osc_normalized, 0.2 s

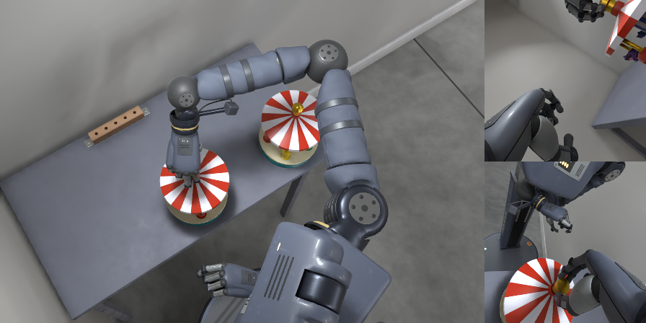R 424 -129 1025, 0 0 -100, -62 79 0, 22, tips 15 27 124, 24 64 125, 6 64 125, -10 41 64, -21 39 58. L 240 44 931, 51 61 -60, -63 -21 -75, 25, tips 16 -19 107, 17 -75 107, 6 -43 74, -10 -40 66, -21 -39 59. Base. Camera 104 154 2216, 19 -30 -94, -77 -63 4

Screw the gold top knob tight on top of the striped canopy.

[0.002, -0.001, -0.011, 0.000, 0.000, 0.000, 0.86, 0.001, -0.006, 0.005, 0.005, -0.005, -0.001, 0.006, -0.003, 0.001, 0.000, 0.000, -0.013, 0.003, 0.006, -0.011, 0.000, 0.000, 0.000, 0.000, 0.000, 0.000, 0.48, 0.000, 0.000, 0.000, 0.000, 0.000, 0.000, 0.000, 0.000, 0.000, 0.000, 0.000, 0.000, 0.000, 0.000, 0.000, 0.000, 0.000, 0.000]
